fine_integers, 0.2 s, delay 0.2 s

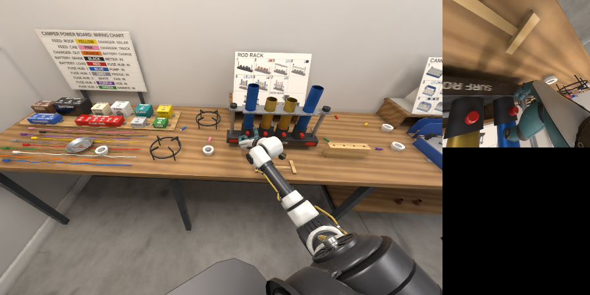R 588 -474 114, 89 -46 -1, 26 52 -82, 72, tips 15 4 125, 24 91 125, 6 90 125, -10 40 66, -21 39 60. Base. Head -28 42. Camera 84 -44 649, 63 -35 -70, -47 -88 2
58787,-47429,11387,-4025,16534,-11054,7201,1481,355,12463,2365,9066,12543,584,9046,12548,-1004,4007,6618,-2129,3860,5955,0,0,0,-4874,7329

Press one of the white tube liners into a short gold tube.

55198,-44839,12064,-3143,17573,-10673,7227,1494,290,12468,2339,9102,12545,577,9026,12579,-1007,4014,6619,-2106,3859,5970,-6,-4,3,-4865,7328
